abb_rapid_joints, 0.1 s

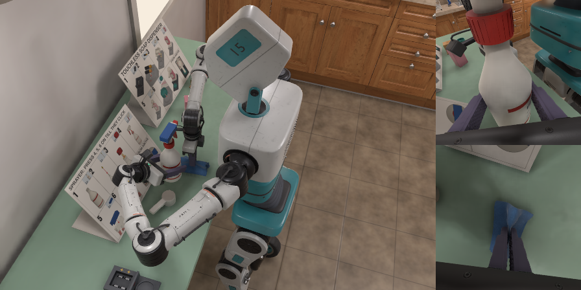R joints 86 15 -100 119 -99 82 95, 296 -13 36, 0 0 -100, 18 -98 0, 5. L joints 81 68 -93 116 -39 61 -83, 316 103 160, -30 -80 -52, -94 35 0, 73. Torso joints 403. Base. Camera -166 994 1457, 22 -61 -76, -93 -37 3
T_ROB_R: MoveAbsJ [85.6,15.1,-100.5,119.0,-99.4,82.2,94.9], vmax, fine, tool0;
T_ROB_R: g_MoveTo 5.3;
T_ROB_L: MoveAbsJ [80.7,67.6,-93.1,116.0,-39.2,61.1,-82.6], vmax, fine, tool0;
T_ROB_L: g_MoveTo 73.4;
Set_torso [402.6];
Set_base [0.0,0.0,0.0];

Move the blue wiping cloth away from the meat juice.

T_ROB_R: MoveAbsJ [83.6,15.2,-102.6,118.5,-102.7,80.5,94.5], vmax, fine, tool0;
T_ROB_R: g_MoveTo 0.0;
T_ROB_L: MoveAbsJ [80.7,67.7,-93.0,116.0,-39.1,61.2,-82.5], vmax, fine, tool0;
T_ROB_L: g_MoveTo 63.2;
